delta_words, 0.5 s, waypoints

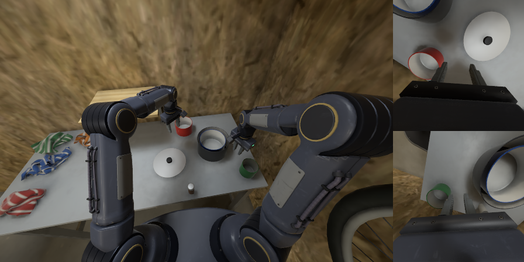R 212 572 378, 0 100 0, -59 0 80, 25. L -130 551 520, 0 100 0, -65 0 -76, 54. Base. Head -5 48. Camera 734, 0 75 67, 100 0 0

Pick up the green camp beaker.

R right 87 down 8 near 52 ccw 16 open 3 L right 14 down 14 away 38 ccw 20 close 15 B500500500
